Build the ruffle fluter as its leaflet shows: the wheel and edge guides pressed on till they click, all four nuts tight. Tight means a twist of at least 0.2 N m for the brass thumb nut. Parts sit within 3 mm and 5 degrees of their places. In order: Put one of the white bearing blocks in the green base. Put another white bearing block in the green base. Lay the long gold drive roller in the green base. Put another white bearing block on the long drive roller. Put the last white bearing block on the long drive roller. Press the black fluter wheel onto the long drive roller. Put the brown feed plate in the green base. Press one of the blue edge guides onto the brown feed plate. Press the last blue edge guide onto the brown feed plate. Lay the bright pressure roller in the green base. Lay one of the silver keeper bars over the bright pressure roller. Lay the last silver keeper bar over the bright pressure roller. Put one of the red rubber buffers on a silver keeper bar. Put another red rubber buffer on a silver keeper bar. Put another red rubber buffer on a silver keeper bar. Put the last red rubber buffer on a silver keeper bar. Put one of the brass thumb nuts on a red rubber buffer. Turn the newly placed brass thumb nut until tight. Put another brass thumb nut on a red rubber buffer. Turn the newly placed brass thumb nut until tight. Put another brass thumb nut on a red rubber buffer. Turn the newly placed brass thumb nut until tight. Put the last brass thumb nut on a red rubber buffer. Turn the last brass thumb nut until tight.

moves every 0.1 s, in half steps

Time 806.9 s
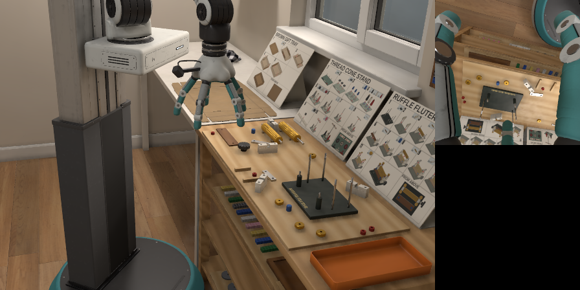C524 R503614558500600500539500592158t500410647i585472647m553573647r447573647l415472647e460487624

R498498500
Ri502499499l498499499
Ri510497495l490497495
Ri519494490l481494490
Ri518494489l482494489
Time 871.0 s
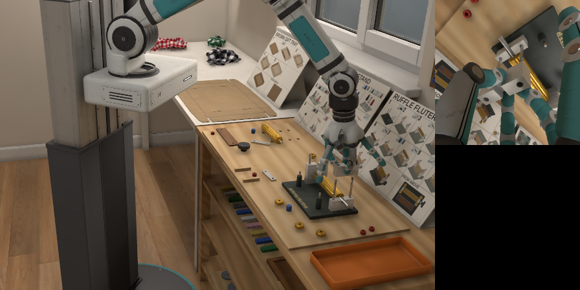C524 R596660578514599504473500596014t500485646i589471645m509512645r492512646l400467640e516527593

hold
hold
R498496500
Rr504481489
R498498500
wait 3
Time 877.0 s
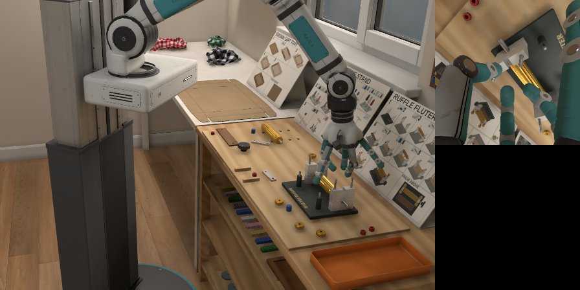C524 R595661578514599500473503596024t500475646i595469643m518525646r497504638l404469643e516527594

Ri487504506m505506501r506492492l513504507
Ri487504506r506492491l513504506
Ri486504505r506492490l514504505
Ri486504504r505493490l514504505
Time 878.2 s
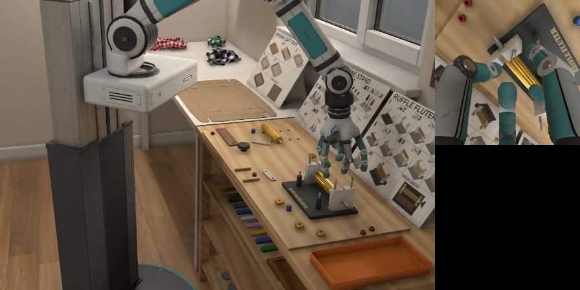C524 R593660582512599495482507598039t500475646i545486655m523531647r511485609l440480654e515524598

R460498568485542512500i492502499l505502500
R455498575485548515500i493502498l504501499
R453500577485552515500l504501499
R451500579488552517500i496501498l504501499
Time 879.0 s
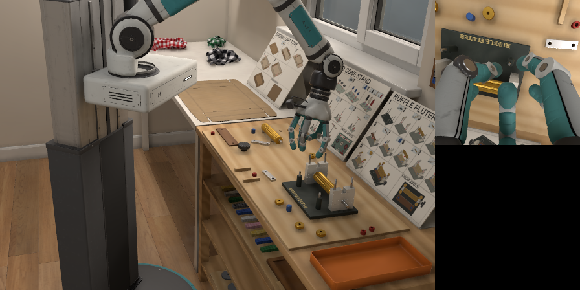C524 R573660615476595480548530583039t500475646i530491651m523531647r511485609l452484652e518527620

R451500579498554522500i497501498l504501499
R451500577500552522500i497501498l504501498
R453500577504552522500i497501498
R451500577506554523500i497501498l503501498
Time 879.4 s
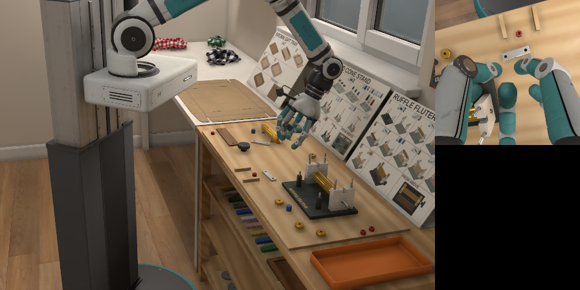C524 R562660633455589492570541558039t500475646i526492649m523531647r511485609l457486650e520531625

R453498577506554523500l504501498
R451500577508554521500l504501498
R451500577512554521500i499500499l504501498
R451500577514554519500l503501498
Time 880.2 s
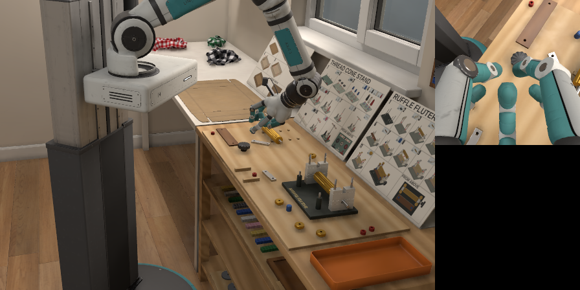C524 R540664669446569548580560504039t500475646i523492647m523531647r511485609l463488646e521535627

R456570569519550510500
R461572558519544506500
R470556541514532503500
R482536524508520501500
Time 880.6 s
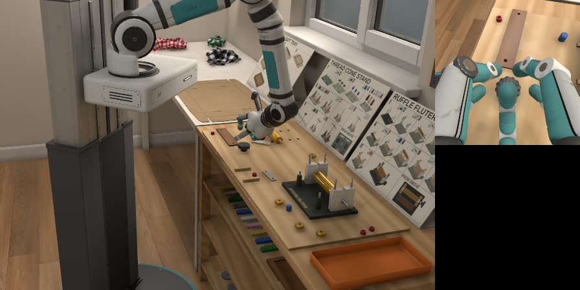C524 R532678683459559570574566488039t500475646i523492647m523531647r511485609l463488646e526545631

R491518509504510500500
hold
hold
hold
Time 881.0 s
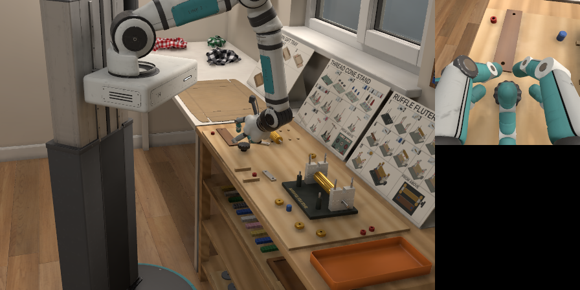C524 R532681684462558572574566486039t500475646i523492647m523531647r511485609l463488646e526547631

R500506500
R500514500500502500500
R498526498
R498532498
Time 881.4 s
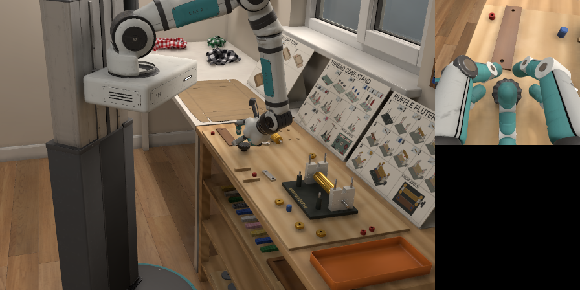C524 R532684684463558573573566485039t500475646i523492647m523531647r511485609l463488646e527550631

R498528498
R498520500502500500500
R498510500
hold
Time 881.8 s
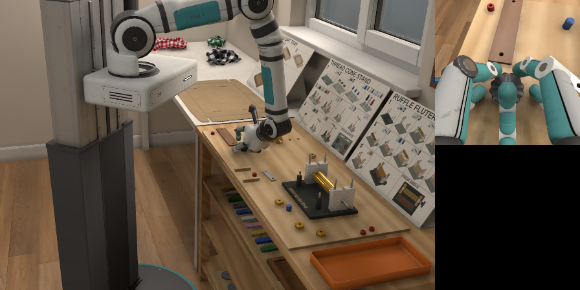C524 R532689684463557573573566486039t500475646i523492647m523531647r511485609l463488646e529555631

R498498498
hold
Rm496495501l506502501
Rm496496501l505502501
Rm496496501l505502501
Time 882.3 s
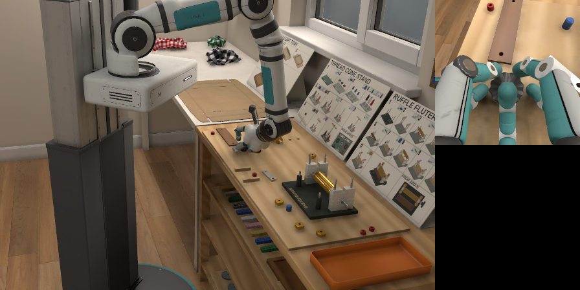C524 R532689684463557573573566486036t500475646i523492647m520528648r511485609l467489647e529555631

Rm496495500l506502501
Rm496494500l507502500
Rm495493499l508503499
Rm495493499l509503498
Rm494492498l509504498
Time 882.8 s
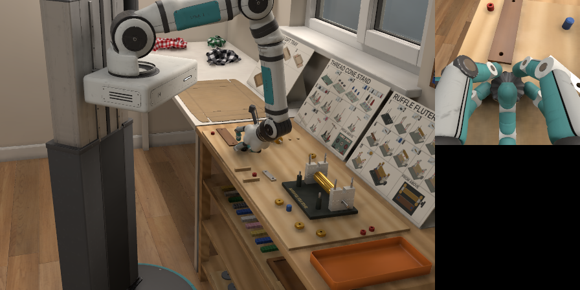C524 R532689684463557573573566486032t500476646i523492647m517523649r511485609l472490649e529555631

hold
Rm493493497
hold
Rm493494497
hold
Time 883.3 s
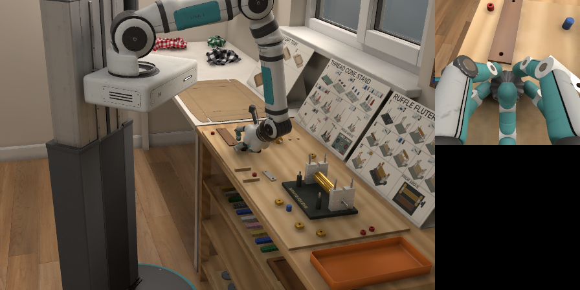C524 R532689684463557573573566486032t500476646i523492647m518522649r511485609l472490649e529555631

R498494498
R498482498
R500466496498502500500
R505440487496508498500
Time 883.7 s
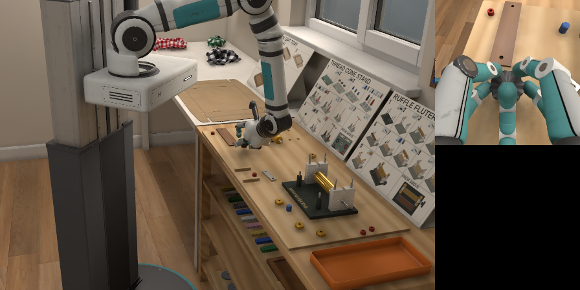C524 R532684683464558573573566484032t500476646i523492647m518522649r511485609l472490649e528552631

R510418475492516499500
R520406456484528502500
R528406439478538504500
R535410428475544507500
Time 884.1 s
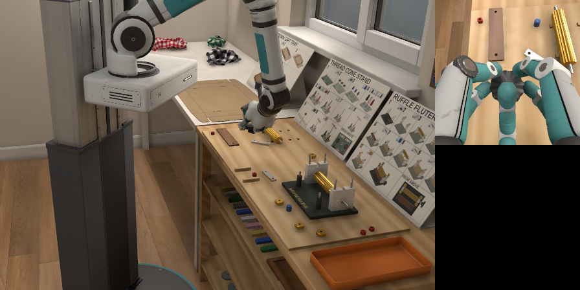C524 R538665673480567572565563459032t500476646i523492647m518522649r511485609l472490649e519530624

R539420424473546509500
R541444424473548511500
R541470424475550512500
R541486424477550516500
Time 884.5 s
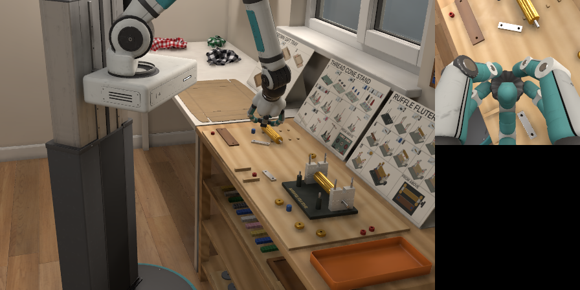C524 R548655656499579561538557427032t500476646i523492647m518522649r511485609l472490649e507514615

R541494424478548520500
R541498422480550522500
R543498421482550522500
R543498423484548524500
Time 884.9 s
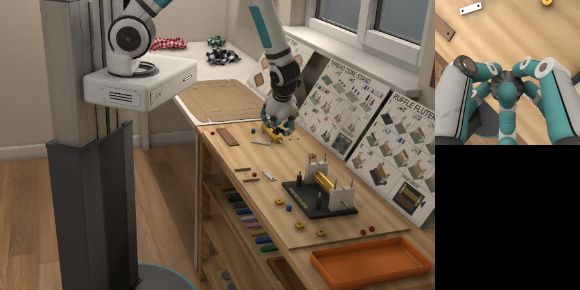C524 R558655638505587549499549413032t500476646i523492647m518522649r511485609l472490649e504511610

R543498423488548525500
R541498422491550527500
R541498422493550529500
R543498421497550528500
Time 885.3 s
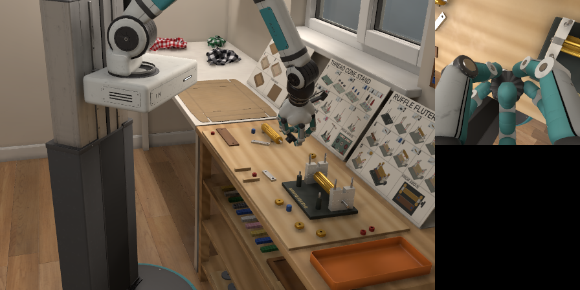C524 R567655621503591542457539419032t500476646i523492647m518522649r511485609l473490649e507514603

R543498421501550528500
R540498420505550528500
R542498419507550527500
R542498419511550527500
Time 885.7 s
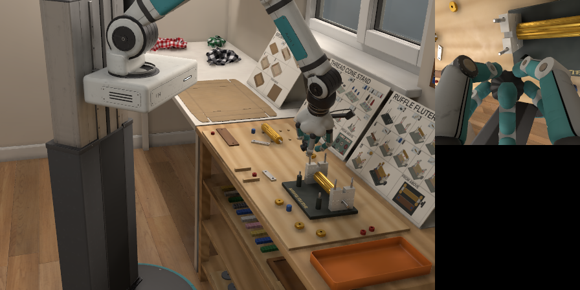C524 R577655604500589545423529443032t500476646i523492647m518522649r511485609l473490649e511521594

R541498422512550525500
R540498420514550523500
R540498420518550520500
R540500420522548518500
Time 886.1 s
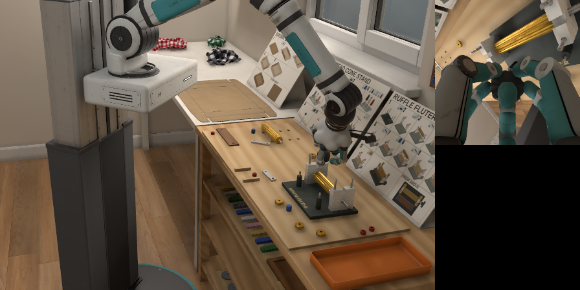C524 R586655586504583556404519479032t500476646i523492647m518522649r511485609l473490649e515531582

R540502420522548516500
R540512420523550514500
R539524422525550512500
R537546424527548507500
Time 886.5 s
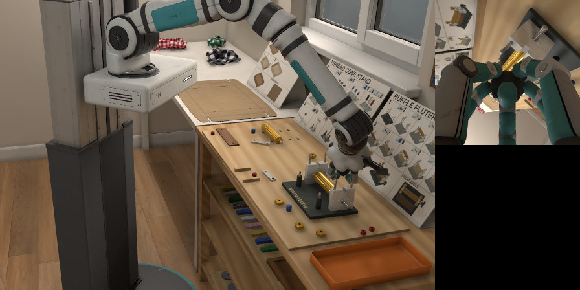C524 R596659569518573566402508518032t500476646i523492647m518522649r511485609l473490649e517545570

R535566428524546504500
R527578443520538500500
R518580460514526499500
R510578479508514499500
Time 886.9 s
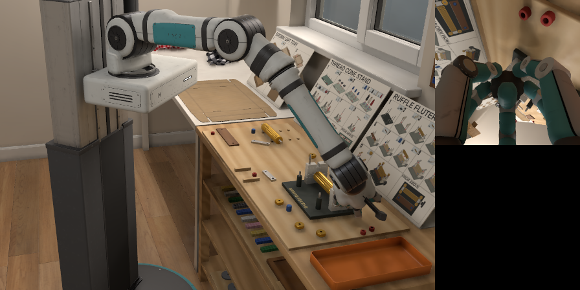C524 R602675558534563570409502542032t500476646i523492647m518522649r511485609l473490649e517567560

R503572494502506498500
R498554500500504498500
R498532500
R498514500
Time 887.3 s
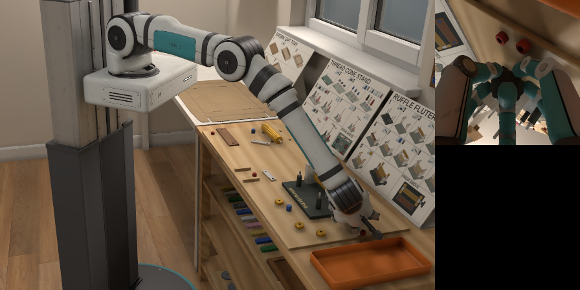C524 R602686558535563569410502544032t500476646i523492647m518522649r511485609l473490649e517579559

hold
hold
hold
R497496506498496498500
R495496513496494498500
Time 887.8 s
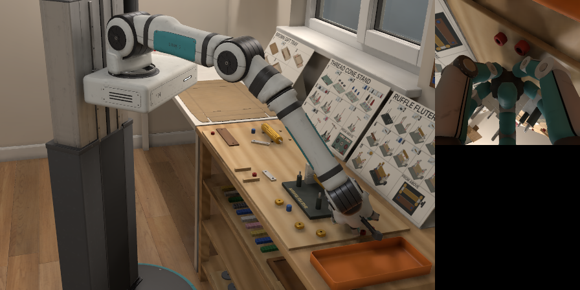C524 R602686558535563569410503543032t500476646i523492647m518522649r511485609l473490649e518579559

R495496515496494498500
R495496515496496500500
R495498511
R495498509498498500500
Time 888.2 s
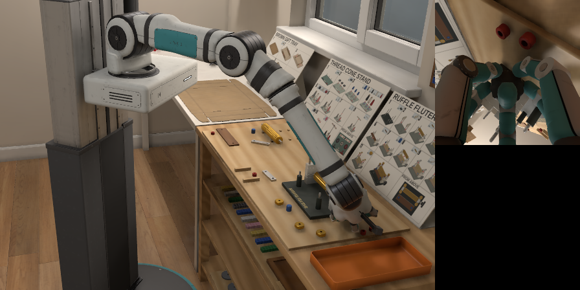C524 R602686561533565569409504540032t500476646i523492647m518522649r511485609l473490649e519576561

R495498509
R495496509
R495498509
R495498511
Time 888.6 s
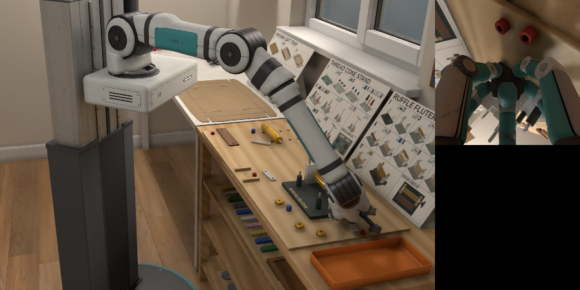C524 R601686562533565568408505540032t500476646i523492647m518521649r511485609l474488649e519575561

R495498513
R495498513
R495498515
R494498517
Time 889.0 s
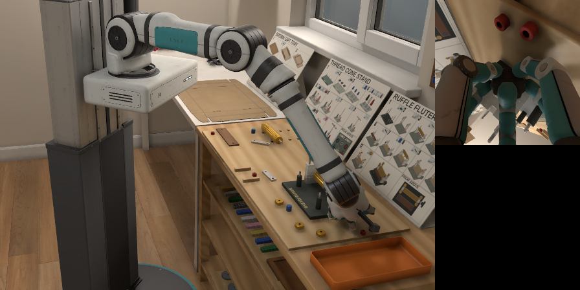C524 R601686564533565568408504540032t500476646i523492647m519521649r511485609l475487649e519573562

R495498515
R497500508
hold
hold
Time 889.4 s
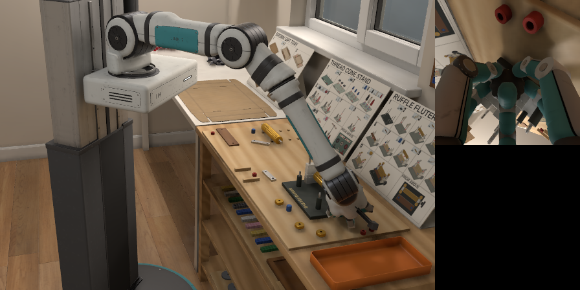C524 R600686566533565568408505540031t500476646i523492647m518521649r511485609l474488649e519572562

R498500500
R500500498
R499500494
R499500494
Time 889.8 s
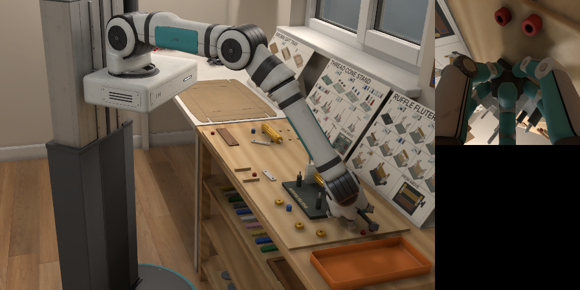C524 R600686565532565569408504539031t500476646i523492647m517522649r511485609l472489650e519573562

R500498496
hold
hold
Rm504505499l493498500
R498498498m503505499l494498499
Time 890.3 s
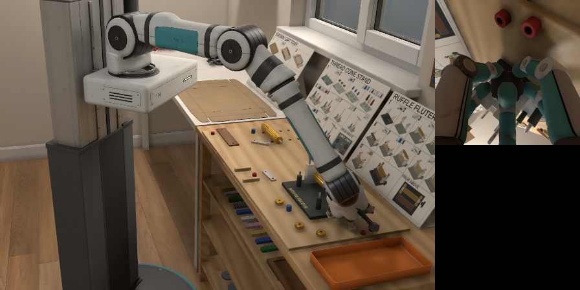C524 R601686565533565568408504540033t500476646i523492647m518524649r511485609l470489649e519573562

Rm503505499
Rm504506500l494498499
Rm504505499l495499499
Rm504505499l496499499
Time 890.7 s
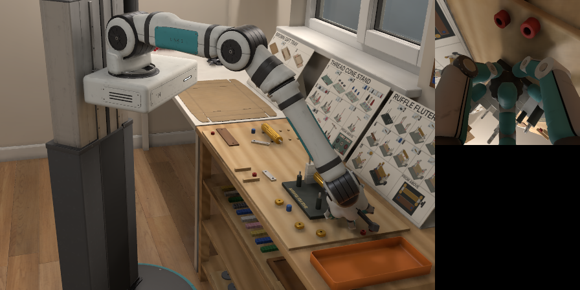C524 R600686564533565568408504540038t500475646i523492647m522531648r511485609l463487648e519573562

hold
Rl499500499
Rl499500499
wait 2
R500498496
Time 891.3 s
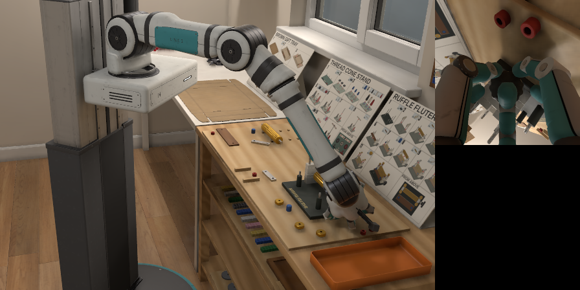C524 R601686564533565568408504539040t500475646i523492647m524533647r511485609l461487647e519573562

R503496490
R504492482
R504486478
R502472480
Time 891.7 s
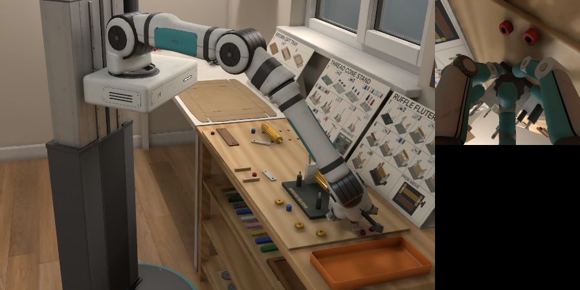C524 R602684561533565568408504539040t500475646i523492647m524533647r511485609l461487647e519575561

R500460484
R501454490
R499456494
R500472498
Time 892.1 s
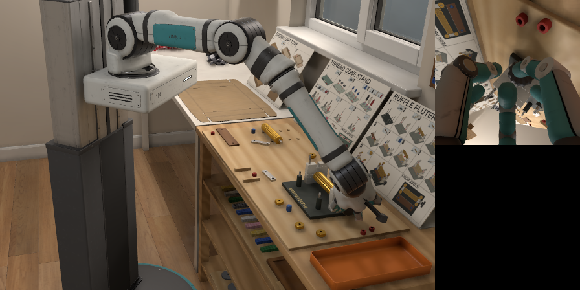C524 R602675558533565568408505540040t500475646i523492647m524533647r511485609l461487647e518569560

hold
hold
hold
R498484500
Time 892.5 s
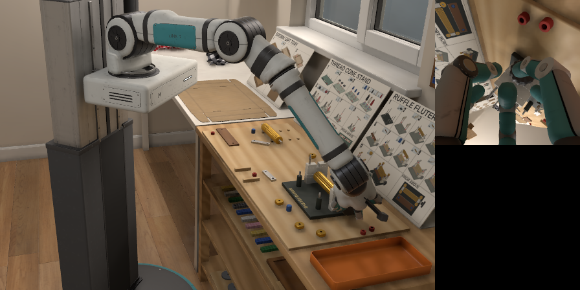C524 R602675558533565568408504540040t500475646i523492647m524533647r511485609l461487647e518568560

R498472500
R498468500
R496472500
R494482503498496500500
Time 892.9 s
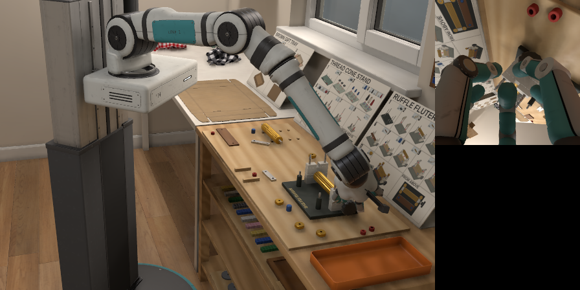C524 R602669558532565568408505539040t500475646i523492647m524533647r511485609l461487647e517563561

R493496507492492503500
R491502511484486506500
R489500513477482508500
R487500513471478509500
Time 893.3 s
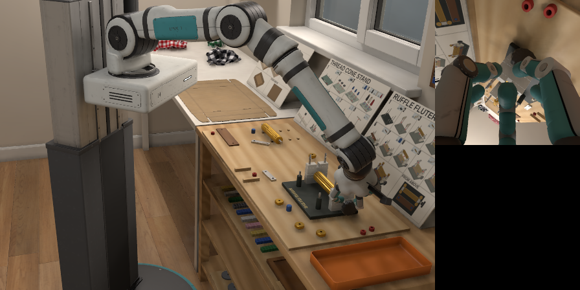C524 R600669561522575562404505528040t500475646i523492647m524533647r511485609l461487647e518560564

R487498513467474509500
R489494509463470508500
R490488503458468506500
R496482498456466504500
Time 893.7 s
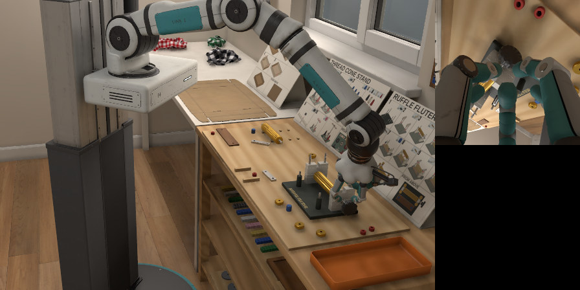C524 R598669561506591541400504504040t500475646i523492647m524533647r511485609l461487647e521552572

R502476496458466502500
R508472495460468500500
R511470493462470500500
R513468493468474497500
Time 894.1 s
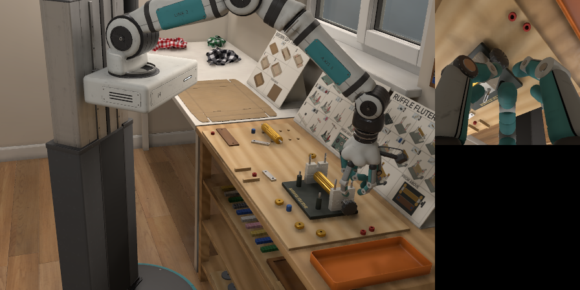C524 R600663559499599513402502480040t500475646i523492647m524533647r511485609l461487647e522544581

R512470495474478497500
R510476497482484498500
R506484497488490499500
R502492498
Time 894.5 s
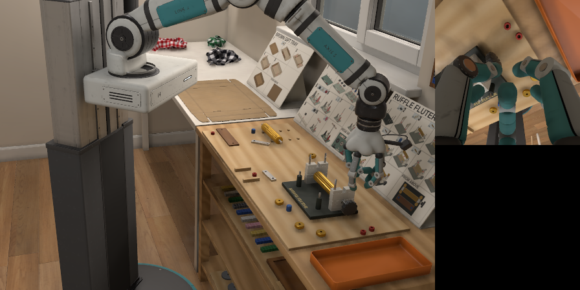C524 R602659558500600501405501469040t500475646i523492647m524533647r511485609l461487647e521540585

hold
hold
Rt500497501i505499502m501502500r498502505l496499501
Rt500481506i523493506m508511503r490514521l484495503
R498498500t500462506i559481501m516522503r467546540l455486500
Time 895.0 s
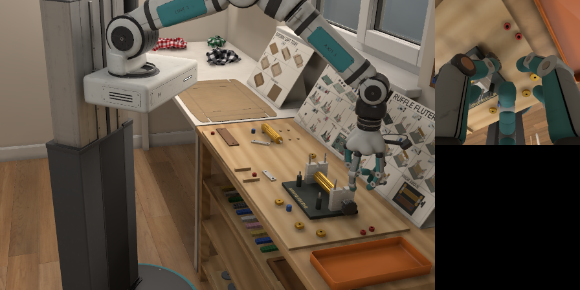C524 R602659558500600501405500469048t500463651i537488651m529540649r506492623l451484649e521540585

Rt500449501i573476487m524532500r447573535l443482491
Rt500457495i564479477m521529496r449571516l450484483
Rt500473494i537488479l469490482
Rt500486495m506508497r483523493l484495488
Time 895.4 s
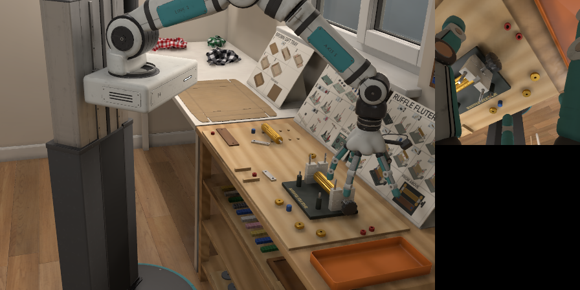C524 R602659558500600501405500469155t500413648i609465632m552571647r452566649l394466635e521540585

Rt500493498i505498495l491497492
Rt500497499m501501500
Rt500500501l498499498
Rt500502500
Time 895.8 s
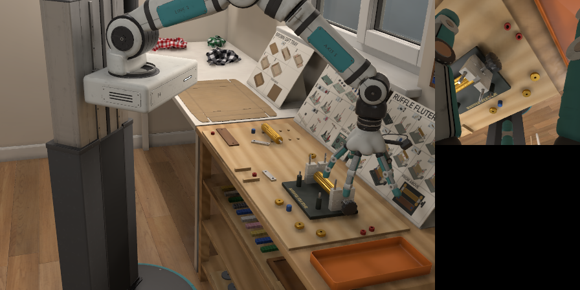C524 R602659558500600501405500469158t500408647i610464632m553573647r447573646l387463629e521540585

R494498505500496500500t500506500m497497500r502497500
R487498515500490500500t500509500m495494500r505494500
R477498536500478500500t500510500m494492500r506492500
R464498560500464500500t500510500m494492500r506492500
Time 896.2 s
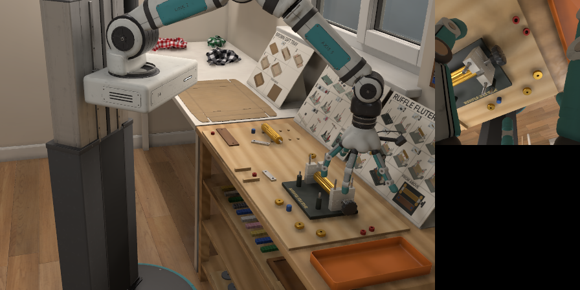C524 R599659564500600501409500458145t500420647i610464632m547565647r453565647l387463629e521537587

R452498583500452498500t500508500m494492500r506492500
R443496600500444498500t500506500m494491500r506491500
R438498609500438500500t500505500m494491500r506491500
R436498609500436502500t500506500m494491500r507491500
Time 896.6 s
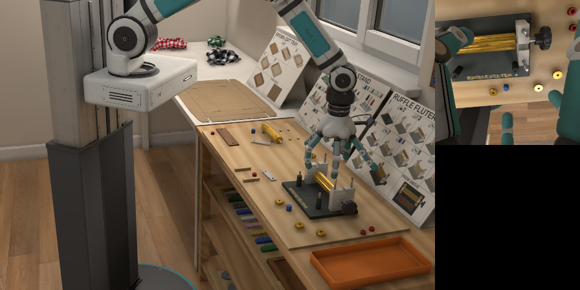C524 R587659586501600500436500423121t500429647i610464632m540555647r460554647l387463629e516526597

R436498609500438502500t500507500m494491500r507491500
R438498609500438500500t500508500m493491500r507491500
R438498609502438500500t500508500m493491500r507491500
R438498609502438502500t500508500m493491500r507491500
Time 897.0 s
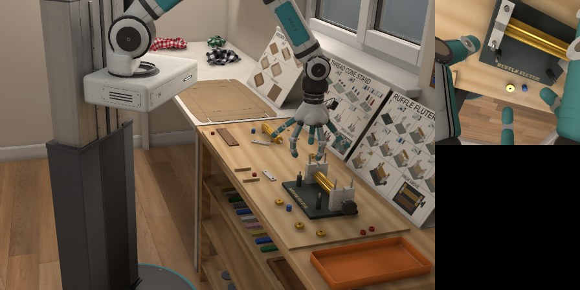C524 R574659610500600500478500402097t500438647i610464632m532544647r469544647l387463629e510517609

R436498609500436502500t500508500m493491500r507490500
R436498611500436500500t500508500m493490496r507490496
R438498611502438500500t500509500m493490492r507490492
R438498609502438502500t500510500m495492492r503495494
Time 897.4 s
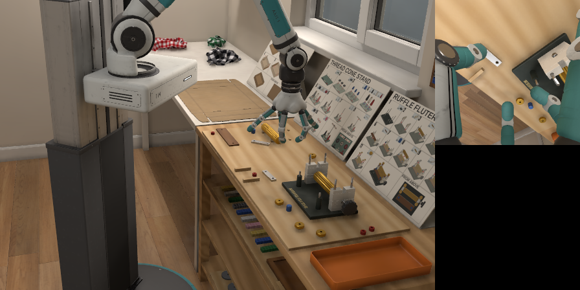C524 R561659635500600499527499404069t500449647i610464632m523531641r478531641l387463629e505512622

R438500609500438502500t500510497m497496494r502497494
R438498609500438500500t500511493m498498495r502497495
R438498609502438500500t500511490m499499497
R436498609502436502500t500505494r501499498
